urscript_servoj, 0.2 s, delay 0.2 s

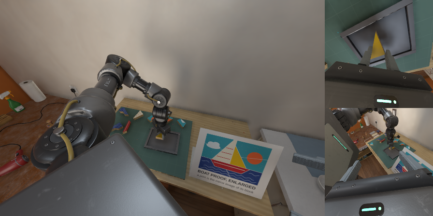R joints 132 51 -123 144 -2 13 -78, 324 -60 1398, -9 91 -41, 100 9 0, 110. L joints 93 56 -124 118 -61 -14 -35, 402 380 1010, 1 0 -100, -6 -100 0, 37. Torso joints 932. Base. Camera 108 61 1634, 51 54 -67, 73 -69 0
servoj([2.3115, 0.8867, -2.1550, 2.5113, -0.0351, 0.2259, -1.3611]) # right
rq_move(0) # right
servoj([1.6171, 0.9765, -2.1580, 2.0663, -1.0635, -0.2389, -0.6071]) # left
rq_move(170) # left
set_torso([0.932])
set_base([0.000, 0.000, 0.0000])

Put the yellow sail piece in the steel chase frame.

servoj([2.3158, 0.8869, -2.1529, 2.5097, -0.0349, 0.2296, -1.3552]) # right
servoj([1.5844, 0.9817, -2.1163, 2.0439, -1.0831, -0.2229, -0.6263]) # left
rq_move(254) # left
set_torso([0.930])
set_base([0.000, 0.000, -0.0002])
